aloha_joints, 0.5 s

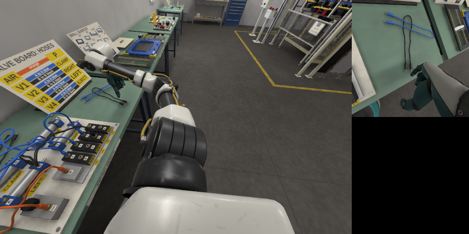R joints 21 69 87 59 -105 53, 373 -597 132, -29 39 -87, 43 -76 -48, 47, tips 15 4 123, 15 89 125, 6 44 74, -10 40 66, -22 39 60. Torso joints 340. Base. Head -85 49. Camera 17 -84 577, 3 -65 -76, -100 -9 4
[0.368, 1.204, 1.515, 1.027, -1.841, 0.920, 0.49, 0.015, 0.004, 0.123, 0.015, 0.089, 0.125, 0.006, 0.044, 0.074, -0.010, 0.040, 0.066, -0.022, 0.039, 0.060, 0.340, 0.000, 0.000, 0.000, -1.482, 0.853]

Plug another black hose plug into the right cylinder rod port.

[0.266, 1.061, 1.629, 0.461, -1.831, 1.365, 0.49, 0.016, 0.004, 0.123, 0.015, 0.089, 0.125, 0.006, 0.043, 0.074, -0.010, 0.040, 0.066, -0.022, 0.039, 0.060, 0.340, 0.000, 0.000, 0.000, -1.481, 0.853]
